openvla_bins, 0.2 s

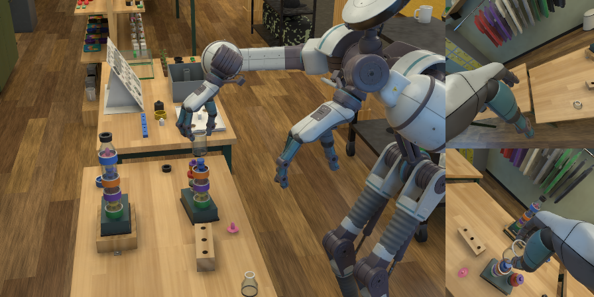R -78 -52 1832, 1 89 45, -89 21 -41, 43, tips 22 25 153, 33 88 154, 9 88 154. L 194 50 1267, 0 89 45, 90 -20 39, 119, tips 22 14 152, 30 -130 154, 6 -130 154. Base. Camera 1123, -1 -89 -45

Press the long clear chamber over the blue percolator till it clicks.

127 130 143 127 125 127 61 128 128 128 128 128 128 128 128 128 128 128 128 128 128 128 255 128 128 128 128 128 128 128 128 128 128 128 128
